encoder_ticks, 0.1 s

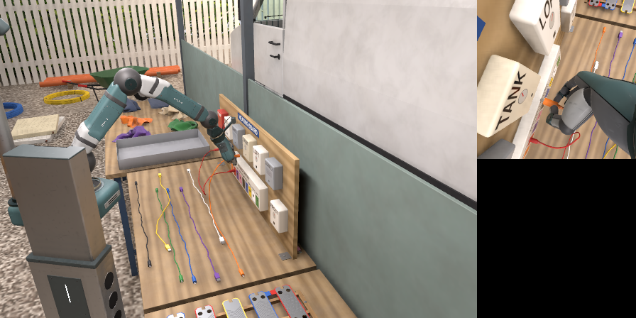R joints 52 33 96 29 120, 467 -486 273, 77 -14 -62, -63 -31 -71, 2, tips 18 33 107, 19 55 110, 7 44 63. Torso joints 707. Base. Camera -1081 -852 964, 89 20 -40, 20 -98 -4
2639,2428,3137,2373,3417,2,18,33,107,19,55,110,7,44,63,707,0,0,2048

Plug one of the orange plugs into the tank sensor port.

2641,2429,3131,2380,3423,0,19,45,100,22,41,100,7,44,63,707,0,0,2048
